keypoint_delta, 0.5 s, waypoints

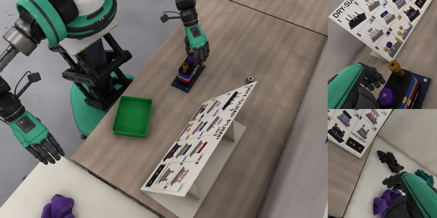R -345 790 351, 0 100 0, 74 0 -67, 96, tips 15 -12 123, 21 106 124, 4 106 125, -13 107 122, -28 104 102. L 128 888 785, 2 100 -5, -45 6 89, 52, tips 15 -14 124, 21 -81 126, 4 -80 125, -12 -80 121, -28 -81 109. Base. Camera 997, 1 86 51, 100 -1 0

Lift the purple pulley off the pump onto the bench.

R500500500t500500500 L500504500507500486494502513t500493500i500510500m500509500r500509500l500510500 B500500500
